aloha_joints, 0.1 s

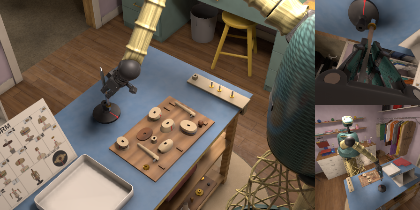R joints 117 27 28 108 60 50 -53, 787 -264 214, 49 -29 -82, 54 84 2, 11. Torso joints 825. Base. Camera 445 940 1400, 8 -69 -72, -100 -9 -2
[2.046, 0.465, 0.482, 1.879, 1.042, 0.866, -0.930, 0.10, 0.825, 0.000, 0.000, 0.000]

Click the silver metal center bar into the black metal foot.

[2.050, 0.470, 0.464, 1.881, 0.925, 0.864, -0.926, 0.00, 0.825, 0.000, 0.000, 0.000]
